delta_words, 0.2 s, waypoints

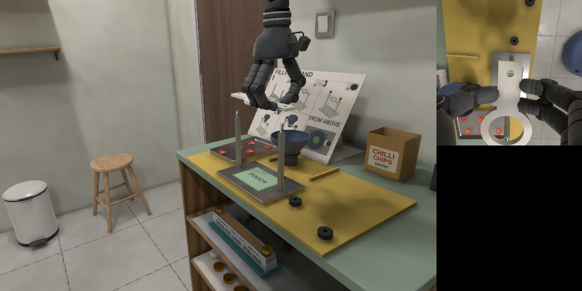R 129 155 680, 1 100 0, -86 0 -52, 26, tips 0 -25 158, 15 23 159, -15 23 160. Base. Camera 386, -2 34 94, 100 5 0

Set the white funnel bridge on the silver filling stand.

R left 7 down 8 away 2 tipaway 0 close 15t500514493i500488495m500488495 B500500500
